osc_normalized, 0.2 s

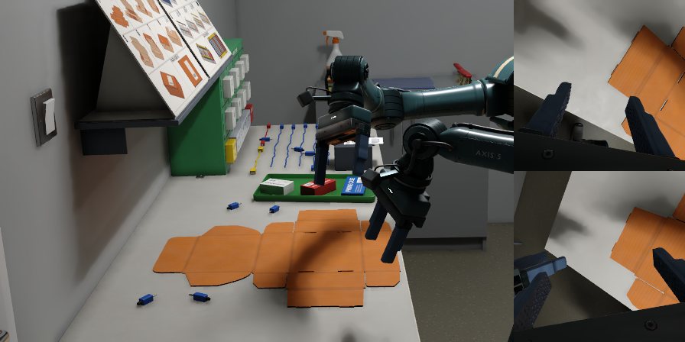R 585 -42 236, 33 43 -84, 27 -89 -36, 110. L 577 111 148, 27 -27 -92, -5 -96 27, 60. Base. Camera 1174 1295 667, -29 -92 -28, -95 32 -6

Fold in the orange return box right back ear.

[-0.005, -0.091, -0.120, -0.103, 0.070, -0.024, -1.00, 0.000, 0.000, 0.000, 0.000, 0.000, 0.000, -0.09, 0.000, 0.000, 0.000]
